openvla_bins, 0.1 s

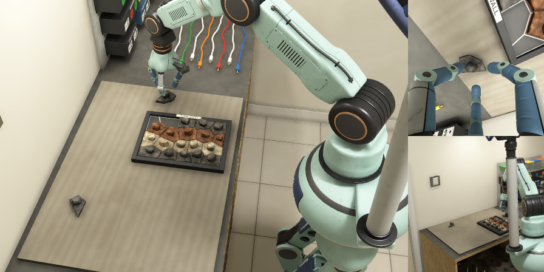R -126 -163 1600, 0 68 73, -93 26 -25, 45, tips 0 -30 147, 26 15 146, -26 15 146. Base. Camera 1145, 1 -68 -73

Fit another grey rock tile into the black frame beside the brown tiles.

128 129 132 128 130 130 81 128 128 128 128 128 128 128 128 128 128 128 128
